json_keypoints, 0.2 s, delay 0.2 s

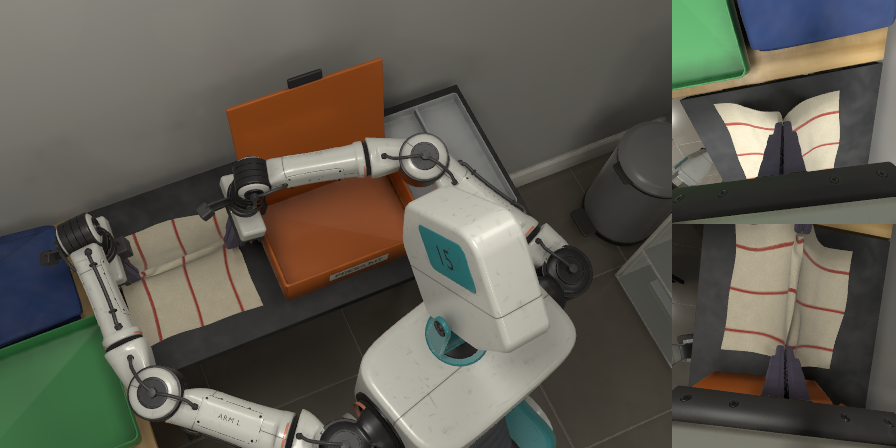R 538 123 82, 10 18 -98, 95 -29 4, 2. L 599 320 80, -1 -19 -98, 95 -30 5, 2. Base. Camera -89 434 1636, 31 -29 -91, -63 -78 4
{"right": {"points": [525.4, 101.2, 199.2, 527.0, 126.6, 81.4, 548.3, 120.0, 82.4]}, "left": {"points": [600.3, 342.8, 198.2, 609.4, 317.1, 80.8, 588.5, 323.6, 79.8]}, "base": [0.0, 0.0, 0.000]}

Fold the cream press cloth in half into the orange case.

{"right": {"points": [493.4, 98.0, 292.8, 510.5, 117.3, 174.9, 533.3, 110.5, 179.6]}, "left": {"points": [566.3, 342.7, 293.5, 591.1, 312.2, 179.7, 572.4, 317.9, 175.8]}, "base": [-0.1, 0.0, 0.000]}
